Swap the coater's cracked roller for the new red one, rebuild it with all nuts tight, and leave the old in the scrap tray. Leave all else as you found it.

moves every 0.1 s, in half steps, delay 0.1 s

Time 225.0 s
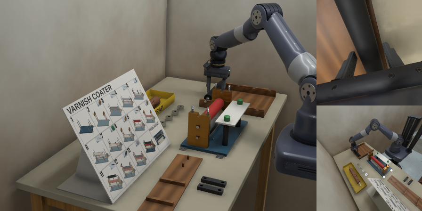C521 R571671727500600500409500541052e604569662

R500498498500500500460
R500498498500500500461
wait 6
R498498498
hold
hold
R500470498
R500438498
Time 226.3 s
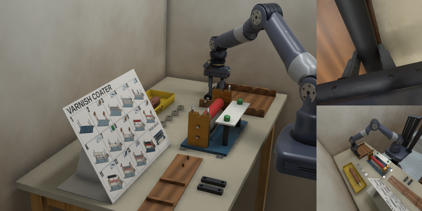C521 R571671727500600500409501541039e604569662

R500404498
R501388494
R500374490
R499374482
R498390469
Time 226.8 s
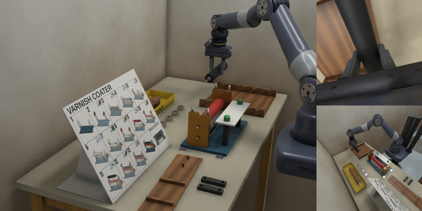C521 R571641725500600500409500541039e608557653

R494410456
R491446441
R489474427
R485490406
R483494385
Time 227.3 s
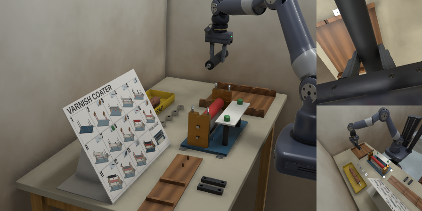C521 R568629711500600500409500541039e610547643

R481494374
R481496374
R481496374
R482496377
R481494374498500502500
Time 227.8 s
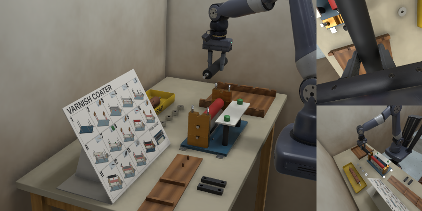C521 R562629677500600501409500541039e614536622

R481494374
R481496374
R479498374
R480500380
R482506389
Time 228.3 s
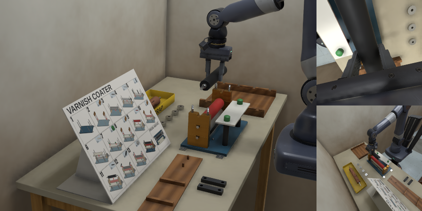C521 R557629644500600500409500541039e621530606

R489524419
R491540450
R496546479
R499540494
R500530500
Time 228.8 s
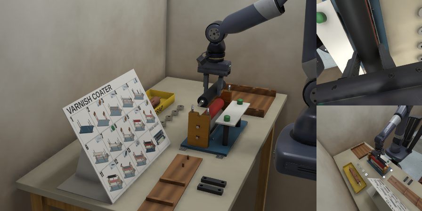C521 R554639628500600500409500541039e618530602

R500522502
R502510502
R502500500
hold
hold
hold
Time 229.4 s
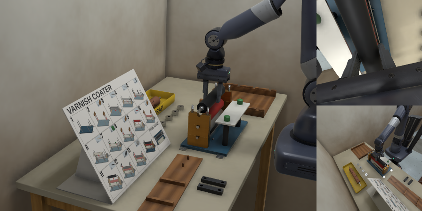C521 R554643628500600500409500541039e616531603

hold
R502496502
R501496504
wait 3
R502506500
R502516498
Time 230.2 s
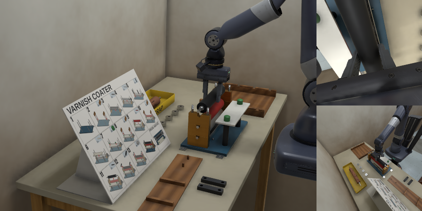C521 R554643628500600500409500541039e616531604

R504520499
R502516500
R502508500
hold
hold
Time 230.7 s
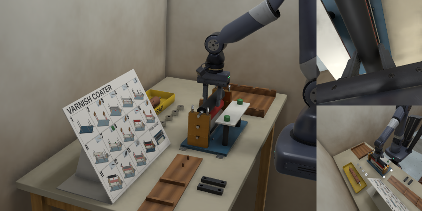C521 R554647628500600500409500541039e613532604

R502506500500500500521
hold
hold
hold
hold
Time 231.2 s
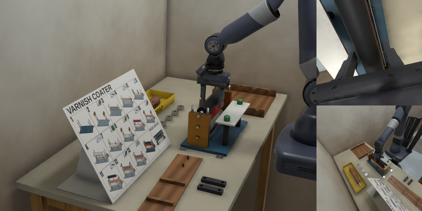C521 R554648628500600500409500541060e613532605

hold
R502486500
R502466500
R502446500
R502434500
R500436490500500500532
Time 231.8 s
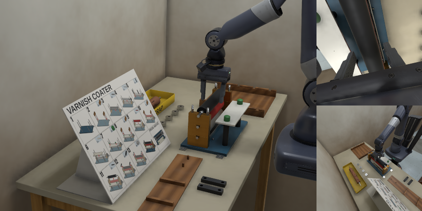C521 R554641628500600500409500541060e617531603

R499448471
R497466440
R496482404498500500500
R494494381
R492498370
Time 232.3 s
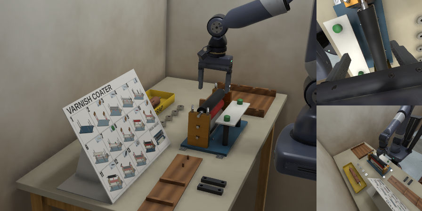C521 R553629615500600500409500541091e625529597

R492500368
R492500368
R492504366
R490512366
R491524372
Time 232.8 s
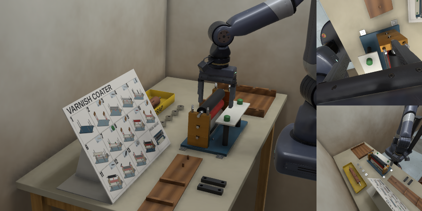C521 R551630576500600501409500541092e622529589

R491536372
R493554385
R493578397
R493596419
R494606444
